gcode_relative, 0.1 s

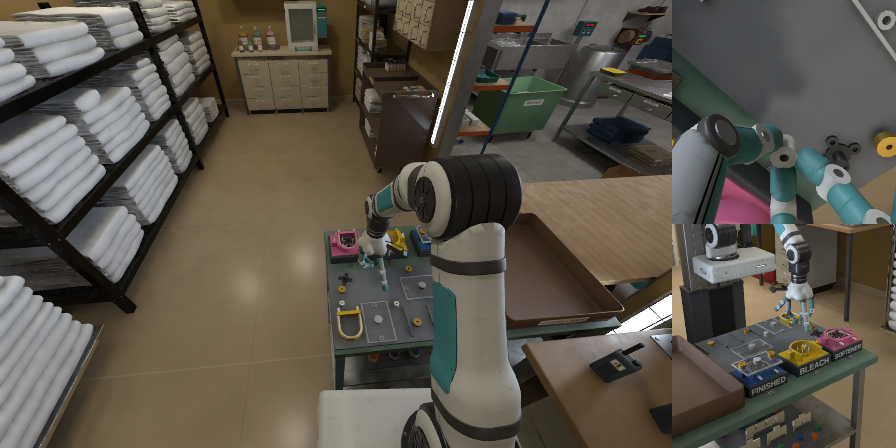R 577 51 948, -1 0 -100, 6 100 0, 14, tips 0 -15 146, 110 -36 132, 9 12 147, -9 12 147, -109 -35 133. Base. Camera 24 186 1673, 72 -2 -70, -2 -100 0

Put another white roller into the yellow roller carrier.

G91 G1 X17.4 Y-13.3 Z4.7 A0.0 B-0.2 C5.1 S10.4
